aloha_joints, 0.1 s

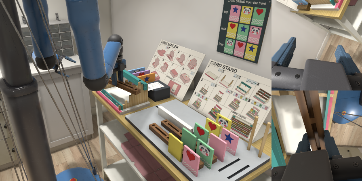R joints -38 4 107 0 -111 123, 376 10 146, 0 -1 -100, -100 -8 0, 35. L joints 79 -6 95 57 -109 -166, 299 412 129, 71 -49 -50, -63 -13 -76, 94. Torso joints 768. Base. Camera -318 -932 666, 59 67 -44, 75 -66 -1
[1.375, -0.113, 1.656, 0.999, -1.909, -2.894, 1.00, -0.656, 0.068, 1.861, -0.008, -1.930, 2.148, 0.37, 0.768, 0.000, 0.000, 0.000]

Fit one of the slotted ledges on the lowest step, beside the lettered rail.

[1.375, -0.113, 1.655, 0.999, -1.910, -2.894, 1.00, -0.701, 0.120, 1.764, -0.003, -1.887, 2.348, 0.26, 0.768, 0.000, 0.000, 0.000]
